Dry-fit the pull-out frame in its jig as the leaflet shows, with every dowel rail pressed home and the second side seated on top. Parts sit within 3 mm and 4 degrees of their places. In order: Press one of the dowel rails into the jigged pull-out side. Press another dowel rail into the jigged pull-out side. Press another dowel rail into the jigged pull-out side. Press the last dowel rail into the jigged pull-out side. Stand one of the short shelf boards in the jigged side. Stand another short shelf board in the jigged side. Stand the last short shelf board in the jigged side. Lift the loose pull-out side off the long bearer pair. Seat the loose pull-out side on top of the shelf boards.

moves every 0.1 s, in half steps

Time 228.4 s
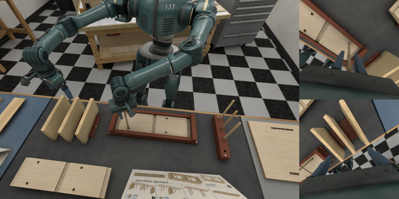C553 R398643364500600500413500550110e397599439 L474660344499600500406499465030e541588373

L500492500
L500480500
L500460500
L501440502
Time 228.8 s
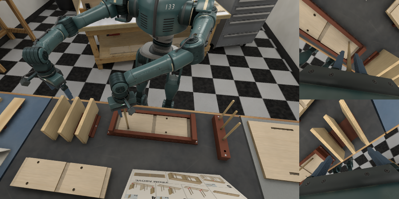C553 R398643364500600500413500550110e397599439 L474653344499600500406499465030e542586373

L503422500
L506414498e508448501
L522422496
L542440493
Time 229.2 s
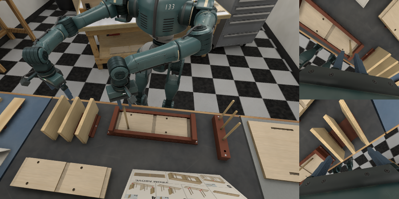C553 R397643364501600500413500550110e397599439 L477636343499600500406499465030e545575372

L568464491
L587484489
L598496486
L602502485
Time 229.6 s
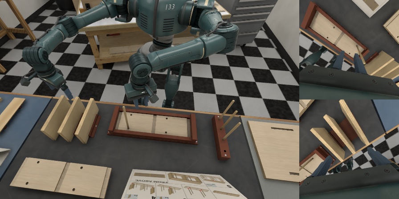C553 R398643364500600500413500550110e397599439 L496633341499600500406499465030e564571369

L605504486
L605504486
L605502486e587494512
L603502484
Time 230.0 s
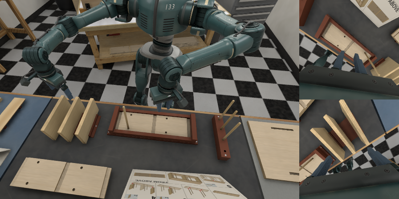C553 R398643364501600500413500550110e397599439 L520633338499600500406499465030e585571371

L603502484
L605504486
L605502486
L605502486499500498500
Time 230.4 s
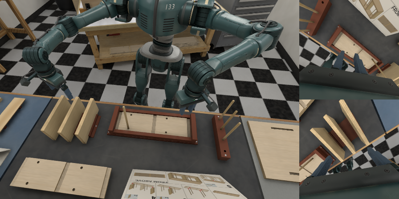C553 R398643364500600500413500550110e397599439 L543634335499600500406499465030e603572376

L603502484
L603504484e561506537
L605504486e552502536
L605502486e551510537
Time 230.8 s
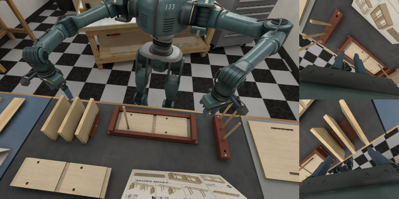C553 R398643364500600500413500550110e397599439 L566635332499600500406499465030e617574385

L605502486
L603504484
L599504485
L593504487
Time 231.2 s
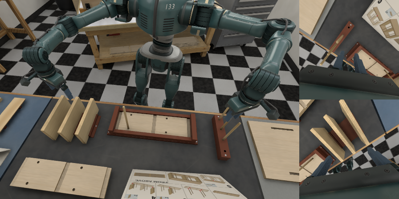C553 R398643364500600500413500550110e397599439 L589635329499600500406499465030e626578393

L573508490
L552510493
L529510495
L510508497
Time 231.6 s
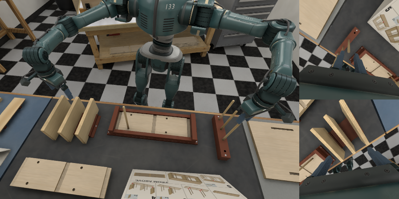C553 R398643364500600500413500550110e397599439 L599637327499600500406499465030e630580396

hold
hold
L500500500
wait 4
L500510500
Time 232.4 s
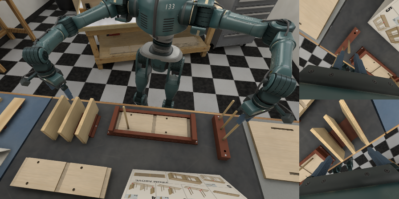C553 R398643364500600500413500550110e397599439 L599638327499600499406499465030e630580396

L500526500
L500548500
L500566500
L503576500502502499500e492512489
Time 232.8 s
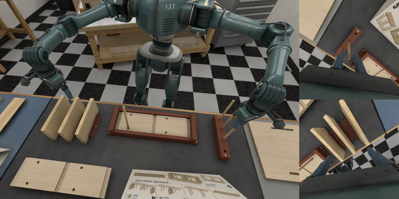C553 R398643364500600500413500550110e397599439 L599650327500600500406500465030e629582395

L502576499e490508490
L500562500
L500544500
L500528500
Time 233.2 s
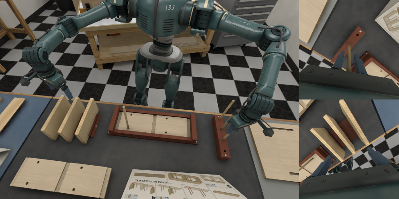C553 R398643364500600500413500550110e396600439 L599662327500600500406500466030e627584393

L500516500
hold
L500502500
L500502500500500500470
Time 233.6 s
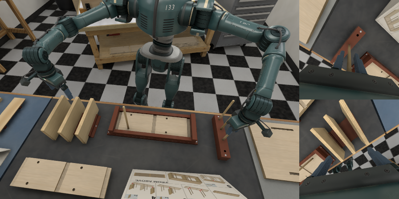C553 R397643364500600500413500550110e397600439 L599663327500600500406500466030e627585393

hold
hold
hold
L500502500
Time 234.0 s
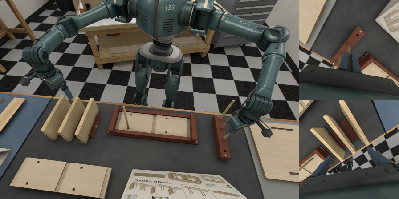C553 R398643364500600500413500550110e397600439 L599663327500600500406500466009e627585393

hold
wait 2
L500494500
L500482500
L500462500
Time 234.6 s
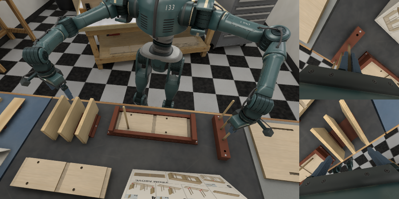C553 R398643364500600500413500550110e397600439 L599661327500600500406500466009e627585393

L498446501
L492436503
L480434507
L458446514
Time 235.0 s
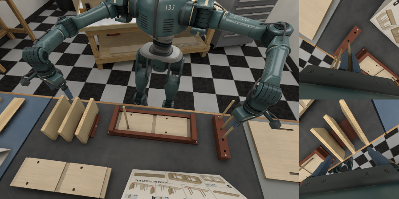C553 R398643364500600500413500550110e397600439 L596647328500600500406500466009e629582395

L437462520
L418482527
L404496533e479486479
L398500535e471484472
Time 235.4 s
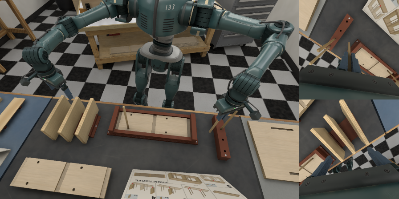C553 R398643364500600500413500550110e397600439 L577643334500600500406500466009e626579392

L398500535e467488470
L399502536e463492468
L399502536e456490465
L400500533e451488465
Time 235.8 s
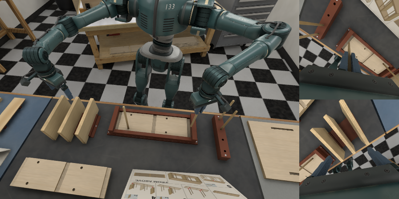C553 R398643364500600500413500550110e397599439 L554644342500600500406500466009e617577384

L400500533e441490462
L398500535e437490463
L399502536e431490465
L401502535
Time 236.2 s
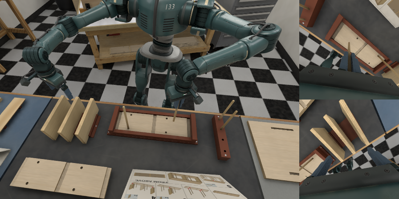C553 R398643364500600500413500550110e397599439 L532644350500600501406501466009e603574376

L400500533
L400500533
L400500533
L398500535e411494485
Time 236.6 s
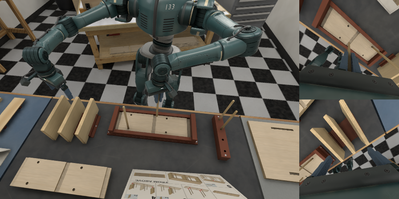C553 R398643364500600500413500550110e397599439 L510644357500600501406501466009e584574370

L400500533e406492491
L404504533
L409512529
L419522522
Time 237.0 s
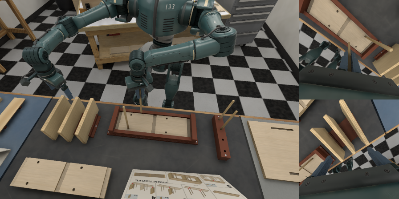C553 R398643364500600500413500550110e397599439 L488646364500600501406501466009e564574369

L429532516
L446538511
L459538506
L471528502
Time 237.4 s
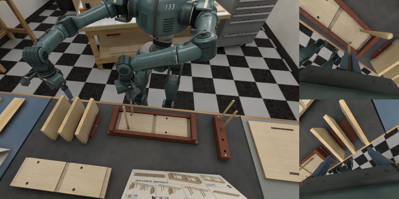C553 R398643364500600500413500550110e397599439 L477654366500600501406501466009e550580370

L483516501
L493506500
L498502501
hold
hold
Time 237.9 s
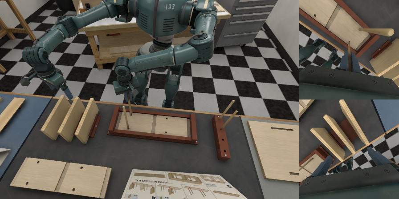C553 R398643364500600500413500550110e397599439 L476655366500600501406500466009e548581371

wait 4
L500502500
L500506500
L500508500498500501500
L499510498
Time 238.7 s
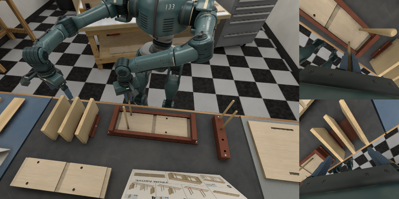C553 R398643364500600500413500550110e397599439 L476656366499600500406499466009e548582371

L502512499
L500512500
L500510500
L500510500
